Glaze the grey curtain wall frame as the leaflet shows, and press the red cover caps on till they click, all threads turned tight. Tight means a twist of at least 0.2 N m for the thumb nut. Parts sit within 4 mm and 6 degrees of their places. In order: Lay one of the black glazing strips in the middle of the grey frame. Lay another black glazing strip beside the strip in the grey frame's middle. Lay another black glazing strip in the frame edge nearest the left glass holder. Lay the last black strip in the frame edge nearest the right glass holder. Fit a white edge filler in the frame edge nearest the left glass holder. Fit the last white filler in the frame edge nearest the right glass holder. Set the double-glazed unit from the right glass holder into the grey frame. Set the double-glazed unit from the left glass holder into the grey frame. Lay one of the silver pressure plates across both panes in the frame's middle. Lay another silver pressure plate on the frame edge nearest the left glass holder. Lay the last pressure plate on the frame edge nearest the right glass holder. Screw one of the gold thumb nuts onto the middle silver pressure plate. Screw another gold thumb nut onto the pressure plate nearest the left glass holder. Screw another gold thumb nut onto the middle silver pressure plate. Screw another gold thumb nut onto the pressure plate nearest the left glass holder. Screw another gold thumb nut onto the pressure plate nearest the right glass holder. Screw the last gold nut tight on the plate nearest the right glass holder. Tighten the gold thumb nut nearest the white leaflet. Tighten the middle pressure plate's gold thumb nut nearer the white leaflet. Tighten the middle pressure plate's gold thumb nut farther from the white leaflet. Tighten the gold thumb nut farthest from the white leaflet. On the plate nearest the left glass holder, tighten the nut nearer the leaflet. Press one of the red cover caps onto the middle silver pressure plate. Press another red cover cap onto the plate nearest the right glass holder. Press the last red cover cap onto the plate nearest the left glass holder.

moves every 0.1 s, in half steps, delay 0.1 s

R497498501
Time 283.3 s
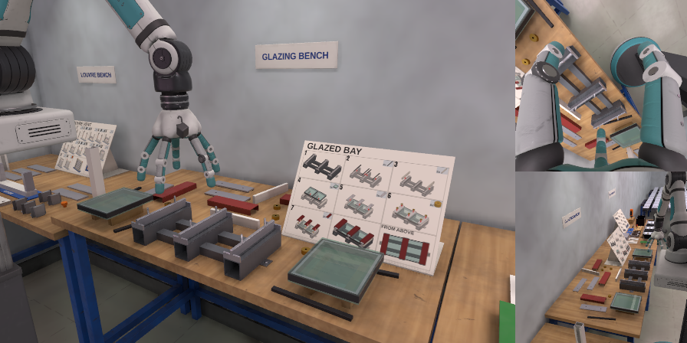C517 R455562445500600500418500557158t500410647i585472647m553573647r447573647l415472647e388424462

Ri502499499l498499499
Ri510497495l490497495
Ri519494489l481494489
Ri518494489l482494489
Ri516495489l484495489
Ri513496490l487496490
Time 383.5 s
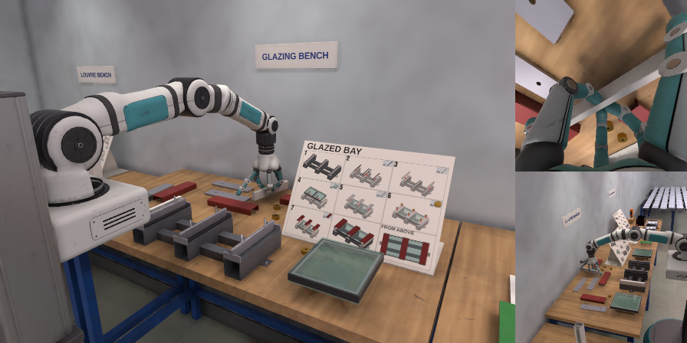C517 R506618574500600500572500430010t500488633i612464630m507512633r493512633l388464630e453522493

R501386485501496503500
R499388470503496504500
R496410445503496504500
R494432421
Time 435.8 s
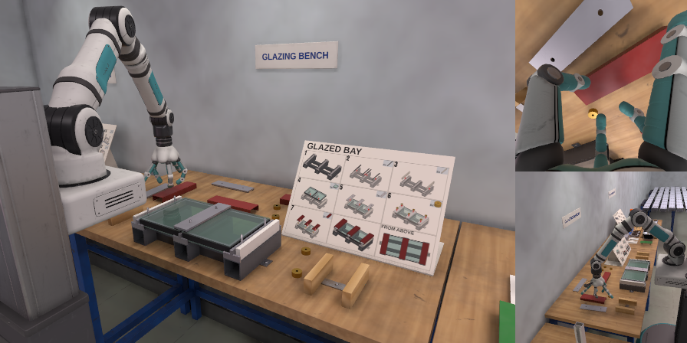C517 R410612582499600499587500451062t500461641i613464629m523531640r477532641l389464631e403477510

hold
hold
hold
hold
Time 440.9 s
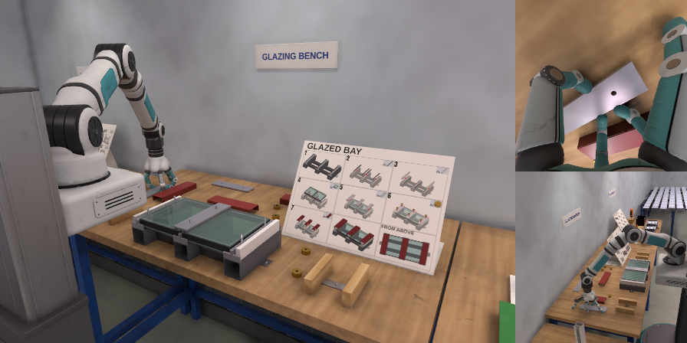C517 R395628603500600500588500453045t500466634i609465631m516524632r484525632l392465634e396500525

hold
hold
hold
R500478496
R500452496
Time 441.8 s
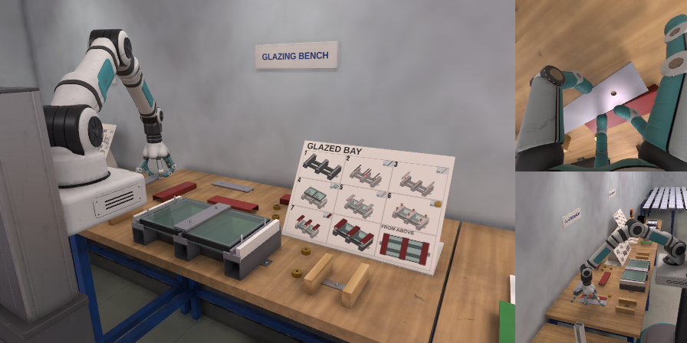C517 R395611602500600500588500453045t500466634i610464630m516524632r484525633l390465632e396490520

R535430424498502499500
R544454406498502499500
R549474397500504500500
R548486394
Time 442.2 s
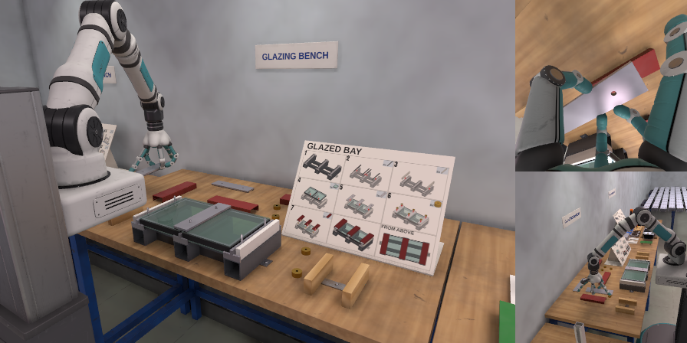C517 R403598586500600501587500451045t500466634i610464630m516524632r484525633l390465632e399474507

R548492394497502501500
R548496394497502501500
R550498393498504499500
R550498393
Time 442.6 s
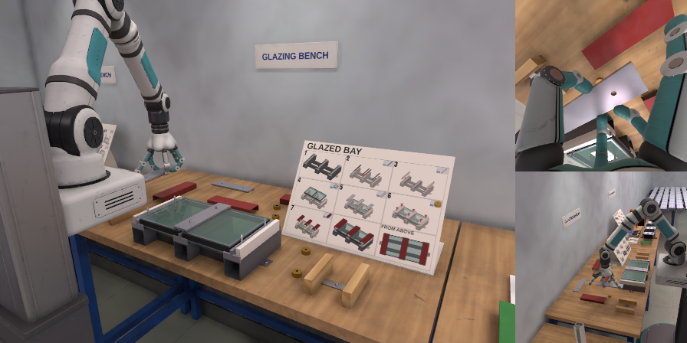C517 R413597564500600501586500449045t500466634i610464630m516524632r484525633l390465632e403463494

R549496395498502499500
R549496395500502500500
R548498392500502500500
R548500392498502499500
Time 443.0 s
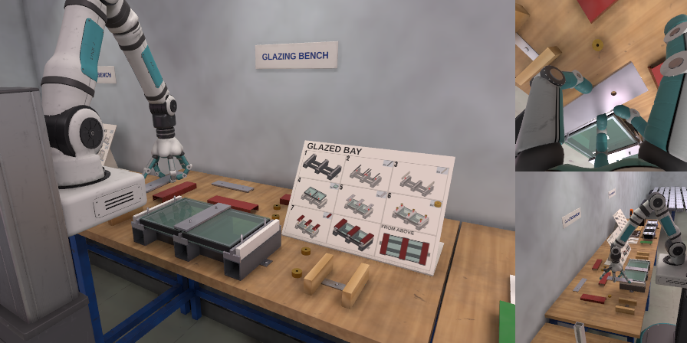C517 R424597541500600501585500448045t500466634i610464630m516524632r484525633l390465632e406456481

R548502399498502499500
R543502408498502499500
R535504424
R525508445
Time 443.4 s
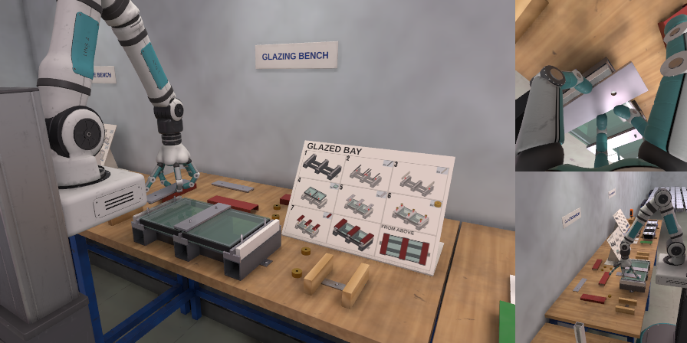C517 R434598521500600501585500447045t500466634i610464630m516524632r484525633l390465632e408452469

R514506471
hold
hold
hold
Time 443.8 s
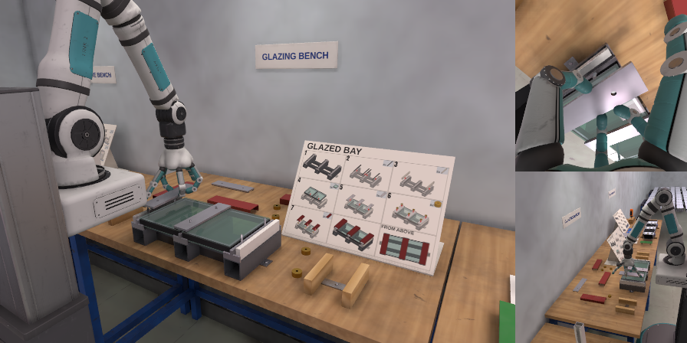C517 R436599515500600500585500447045t500466634i610464630m516524632r484525633l390465632e409451467

hold
hold
R481500497499502502500
R463504498497504501500
R462512499497504501500
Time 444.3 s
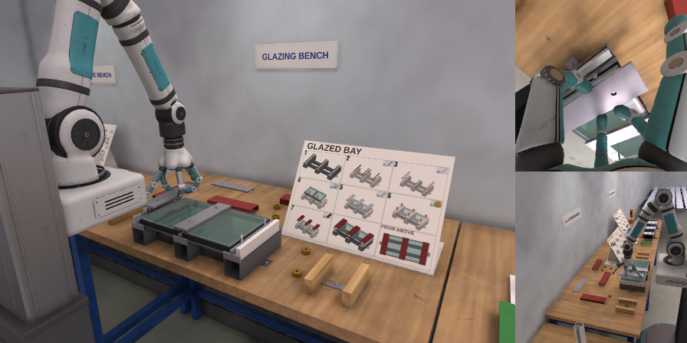C517 R435599516500600500584500446045t500466634i610464630m516524632r484525633l390465632e409451467

R471516499497502501500
R486512497
hold
hold
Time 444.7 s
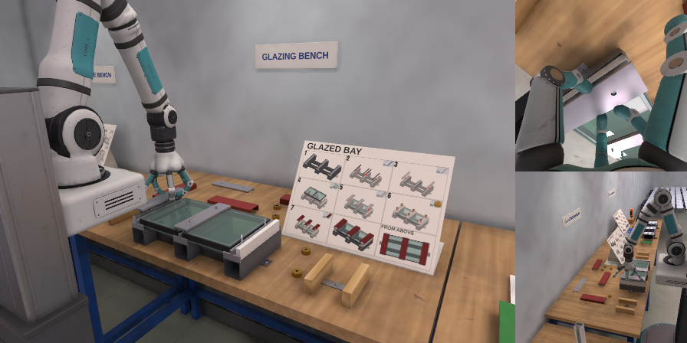C517 R428602516500600498583499445045t500466634i610464630m516524632r484525633l390465632e408452470

hold
R501498498
R501502498
R501506498
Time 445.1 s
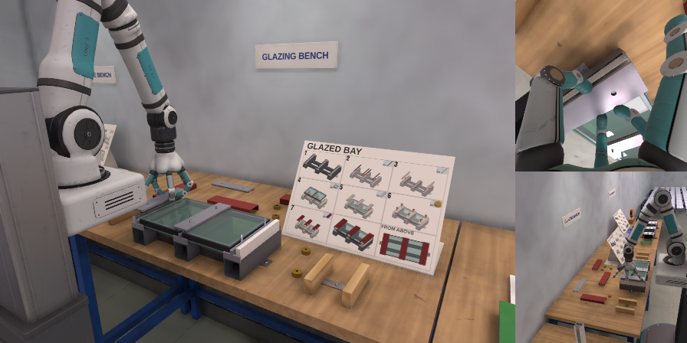C517 R428603516500600498583499445045t500466634i610464630m516524632r484525633l390465632e408452470

R501508498
R499508497
R500506496
R502506496
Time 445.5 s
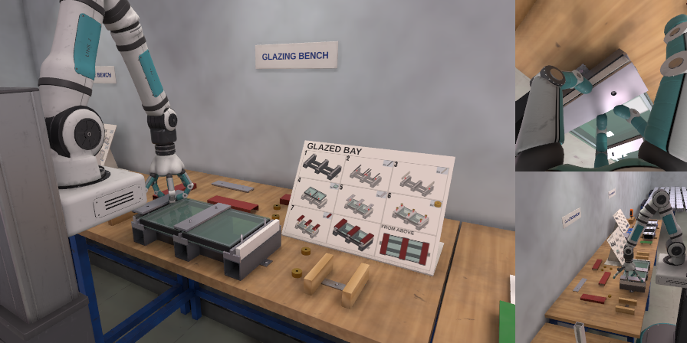C517 R428605516500600498583499445045t500466634i610464630m516524632r484525633l390465632e409453472

R501506498
R501506498
R501508498
hold
